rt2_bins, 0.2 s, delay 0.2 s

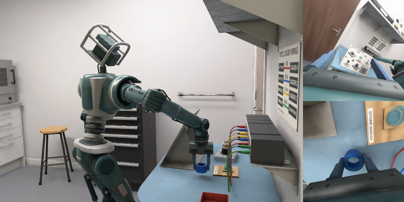R 253 -543 49, 0 0 -100, 64 -77 0, 53. L 406 259 392, 46 -89 -7, -82 -45 36, 110. Base. Camera -671 -1395 528, 59 80 -12, 80 -60 -3

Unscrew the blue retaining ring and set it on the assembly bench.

0 128 128 120 127 127 128 154 128 128 128 128 128 128 0 128 128 128
